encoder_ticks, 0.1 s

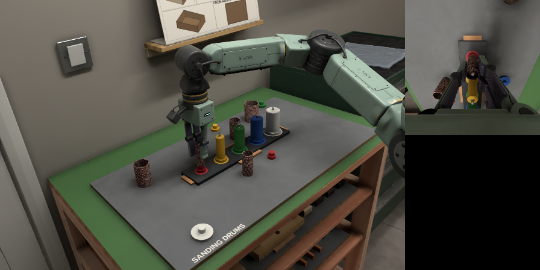R joints 22 111 -85 94 -69 93 -17, 685 242 90, 0 0 -100, 100 0 0, 22. Torso joints 611. Base. Camera 44 733 579, 69 -54 -48, -65 -76 -7
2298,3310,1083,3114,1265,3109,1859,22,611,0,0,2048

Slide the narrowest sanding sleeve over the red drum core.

2298,3308,1079,3115,1263,3108,1860,20,611,0,0,2048
